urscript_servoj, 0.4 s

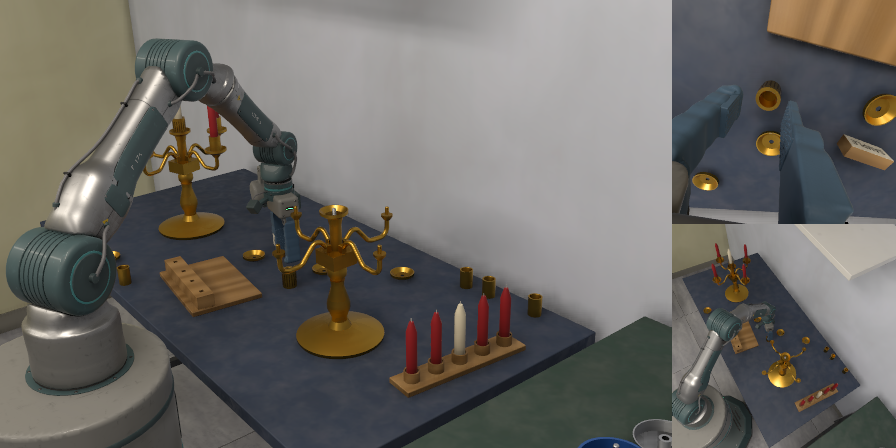R joints -22 47 87 0 46 37, 612 228 81, 0 0 -100, 26 97 0, 46. Torso joints 125. Base. Camera -338 -1149 841, 58 72 -39, 77 -64 -5
servoj([-0.3754, 0.8134, 1.5190, -0.0053, 0.8025, 0.6394])
rq_move(126)
set_torso([0.125])
set_base([0.000, 0.000, 0.0000])

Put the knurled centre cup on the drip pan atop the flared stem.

servoj([-0.3753, 0.8297, 1.5208, -0.0049, 0.7844, 0.6396])
rq_move(117)
set_base([0.000, 0.000, -0.0001])
